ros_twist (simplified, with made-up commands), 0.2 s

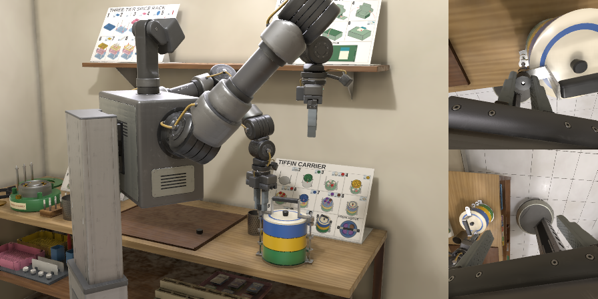R 414 -263 515, 0 0 -100, -64 -77 0, 110. L 500 115 182, 0 0 -100, 19 -98 0, 24. Camera -431 -1314 715, 47 86 -19, 88 -48 0

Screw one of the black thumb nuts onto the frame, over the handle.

right_twist: {linear: {x: 0.000, y: 0.000, z: 0.000}, angular: {x: 0.00, y: 0.00, z: 0.00}}
right_gripper: {position: 0.110}
left_twist: {linear: {x: -0.002, y: 0.001, z: 0.000}, angular: {x: 0.00, y: 0.00, z: -0.01}}
left_gripper: {position: 0.035}
